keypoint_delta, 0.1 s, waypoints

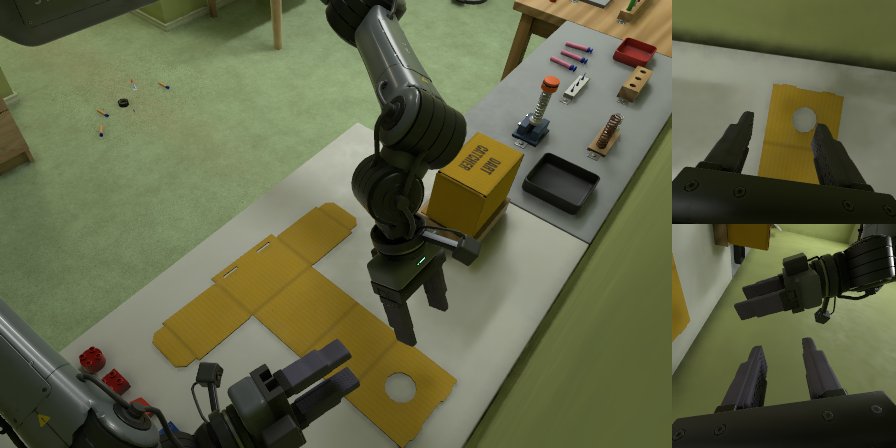R 28 562 268, 83 -9 55, -26 -94 23, 40. L 142 617 369, 31 91 -29, -67 0 -74, 64. Base. Camera 742, 3 76 66, 100 -4 0

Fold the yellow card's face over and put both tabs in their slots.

R500535500 L501535499498500502498500502 B500500500
